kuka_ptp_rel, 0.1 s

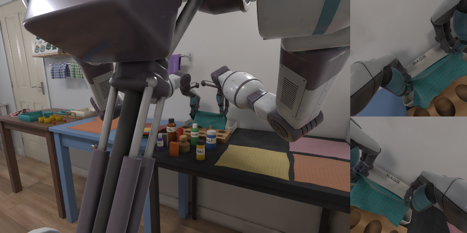R joints 71 4 -47 80 7 -82 46, 865 102 907, 9 -1 -100, 100 -1 9, 0, tips 22 51 152, 31 68 154, 6 64 153. L joints 64 36 -33 88 35 -70 23, 862 282 889, 3 -1 -100, -100 7 -3, 0, tips 21 -46 154, 31 -63 155, 6 -62 155. Torso joints 481. Base. Camera -241 -165 1120, 86 46 -21, 47 -88 -1

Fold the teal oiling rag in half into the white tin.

R: PTP_REL {A1 0.05, A2 -0.10, A3 0.00, A4 -0.42, A5 -0.01, A6 0.31, A7 -0.03}
L: PTP_REL {A1 0.16, A2 -0.19, A3 -0.07, A4 -0.42, A5 -0.04, A6 0.16, A7 -0.14}
